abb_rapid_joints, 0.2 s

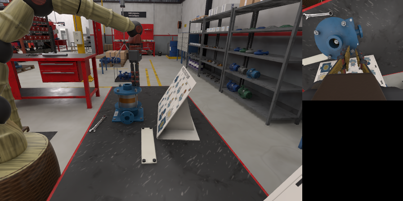R joints -30 16 18 73 0 72 -132, 581 319 189, 1 0 -100, 30 95 1, 20. Torso joints 48. Camera 552 -614 435, 11 93 -36, 99 -12 1
MoveAbsJ [-30.1,15.8,18.5,73.4,0.0,71.5,-132.5], vmax, fine, tool0;
g_MoveTo 20.1;
Set_torso [48.0];

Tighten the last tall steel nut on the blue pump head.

MoveAbsJ [-30.0,15.9,18.4,73.3,0.1,71.6,-156.4], vmax, fine, tool0;
g_MoveTo 9.1;
